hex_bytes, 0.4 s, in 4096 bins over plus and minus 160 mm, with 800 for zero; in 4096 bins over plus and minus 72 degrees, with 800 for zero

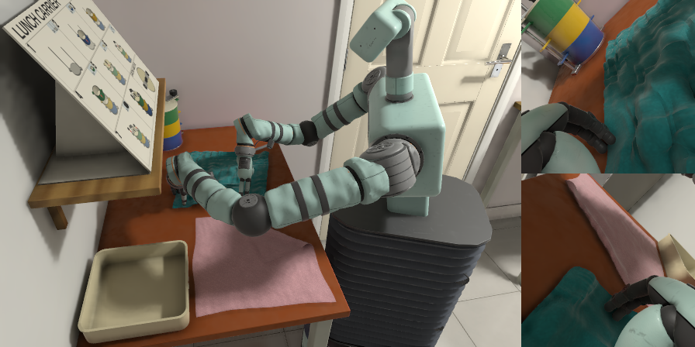R -37 741 907, 0 100 -2, -13 -2 -99, 66, tips 13 0 104, 18 79 105, 3 78 105. L -243 740 880, -1 100 2, 51 2 -86, 46, tips 12 -10 104, 18 -68 105, 4 -69 105. Base. Camera 753, 1 59 80, 100 -1 0

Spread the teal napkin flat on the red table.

84E7F38058008008002DA800800800800800800800800800800802805800800800706800800800800800800800800800800800800
